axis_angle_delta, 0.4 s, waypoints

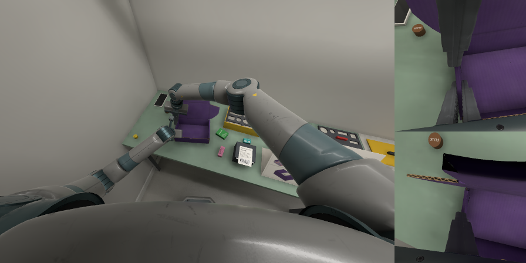R 638 174 101, 0 17 -99, -3 -99 -17, 0. L 601 174 40, 57 -2 -82, -3 -100 0, 8. Base. Head 3 57. Camera 126 7 804, 54 2 -84, 5 -100 0

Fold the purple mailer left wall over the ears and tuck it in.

right position: -0.2 -0.4 -3.4; rotation: 0.27 -0.96 -0.03 0.3
left position: -0.1 -0.1 0.0; rotation: 0.14 0.94 0.30 0.2; gripper: 0.0
base: 0.0 0.0 0.0
